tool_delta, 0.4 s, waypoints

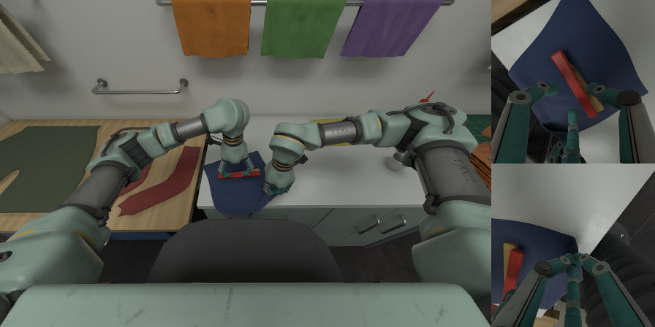R 101 505 278, 0 100 0, 1 0 -100, 0, tips 0 -6 148, 6 3 149, -9 5 150. L -35 490 354, 1 100 -1, -12 1 99, 50, tips 0 33 147, 29 -17 147, -29 -16 147. Base. Head 0 52. Camera 969, 0 79 62, 100 0 0

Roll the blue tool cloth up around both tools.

R500500500500500500524t500520487i474485480m528484480 L528515485500500495501t500501500i500500500m501501500 B500500500
